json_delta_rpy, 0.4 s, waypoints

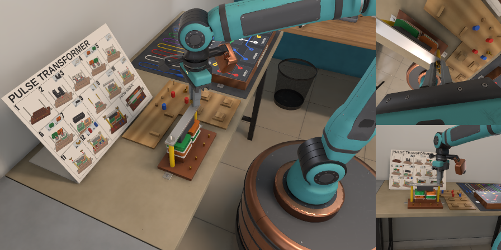R 504 -58 135, 0 0 -100, 33 -95 0, 13. Camera 575 638 726, -5 -71 -70, -100 8 0

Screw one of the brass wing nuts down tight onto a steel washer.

{"arm": {"position": {"x": -0.3, "y": 0.1, "z": -0.9}, "rotation": {"roll": 0.0, "pitch": 0.1, "yaw": -3.4}, "grip": 0.00}}
